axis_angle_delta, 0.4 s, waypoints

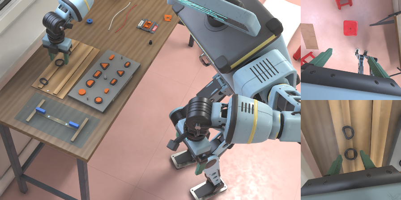R 592 -410 36, -1 -1 -100, -72 69 0, 55. L 429 364 306, 0 0 -100, 0 -100 0, 110. Base. Camera 919 911 1456, -32 -53 -78, -89 44 7

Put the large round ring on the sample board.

right position: 0.0 0.0 -1.1; rotation: -0.09 -0.95 -0.29 0.1
left position: 0.0 0.0 0.0
base: 0.0 0.0 0.0
